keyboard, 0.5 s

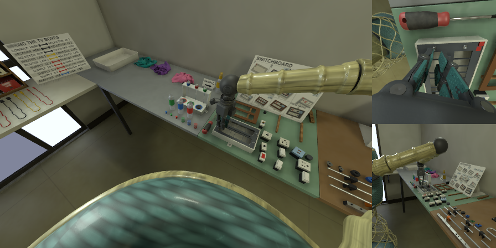R 199 527 430, 7 99 -9, 79 0 61, 15. Base. Camera 601, 0 77 63, 100 0 0

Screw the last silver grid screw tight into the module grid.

> d1 f15 k1 q12 l1
